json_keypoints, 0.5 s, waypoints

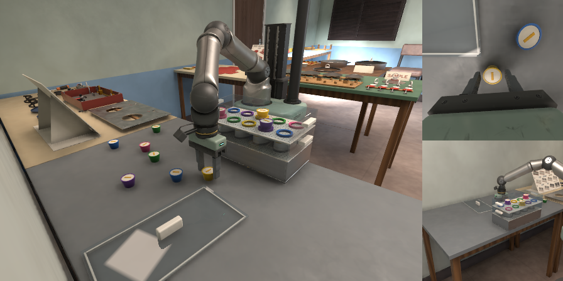R 646 234 30, 0 0 -100, -1 -100 0, 55. Base. Camera 1042 649 405, -64 -64 -43, -69 72 -4
{"arm": {"points": [646.2, 233.8, 149.6, 646.3, 271.5, 29.7, 645.9, 196.7, 29.5]}, "base": [0.0, 0.0, 0.000]}

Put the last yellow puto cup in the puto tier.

{"arm": {"points": [645.9, 233.8, 148.5, 646.1, 263.1, 28.6, 645.8, 205.2, 28.4]}, "base": [0.0, 0.1, 0.000]}
